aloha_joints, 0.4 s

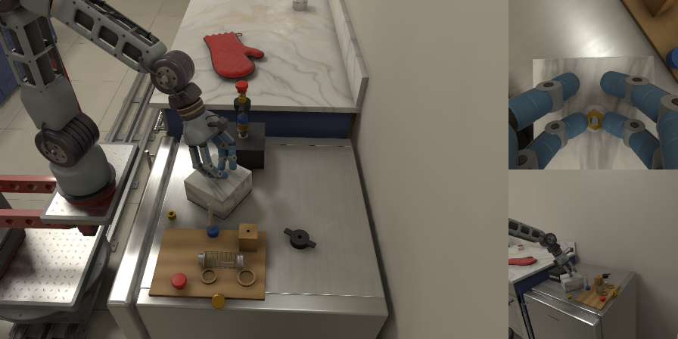R joints 15 -3 123 -14 35 117, 770 -155 100, 38 -24 -89, -53 -85 0, 15, tips 18 -18 146, 18 14 146, -18 14 146, -18 -13 146. Torso joints 222. Base. Camera 872 -805 746, -3 71 -70, 100 4 0
[0.261, -0.045, 2.141, -0.237, 0.610, 2.035, 0.12, 0.018, -0.018, 0.146, 0.018, 0.014, 0.146, -0.018, 0.014, 0.146, -0.018, -0.013, 0.146, 0.222, 0.000, 0.000, 0.000]

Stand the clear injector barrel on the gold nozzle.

[0.261, -0.052, 2.134, -0.237, 0.619, 2.033, 0.44, 0.018, -0.036, 0.146, 0.018, 0.036, 0.146, -0.018, 0.035, 0.146, -0.018, -0.035, 0.146, 0.222, 0.000, 0.000, 0.000]
